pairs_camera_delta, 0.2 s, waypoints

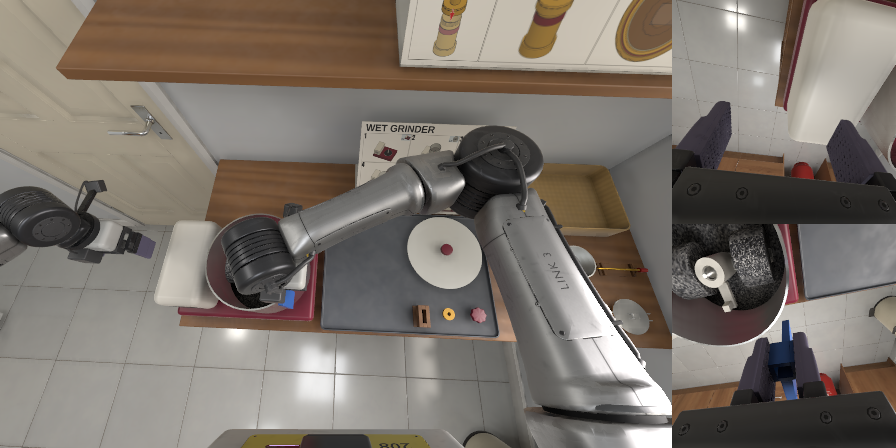R -94 103 481, 1 37 93, 100 5 -3, 21. L -459 52 560, 0 36 93, 100 4 -2, 94. Base. Head 0 69. Camera 1672, 0 -36 -93

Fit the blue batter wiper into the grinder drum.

R: position x=-55 y=-4 z=+1 rotation rx=+0.0 ry=-0.8 rz=-0.9 grip=-21 | L: position x=+1 y=+0 z=+0 rotation rx=+0.1 ry=-0.1 rz=-0.4 | base forward=+0 left=+0 turn_left=+0.0 | head pan=+0.3 tilt=-0.1
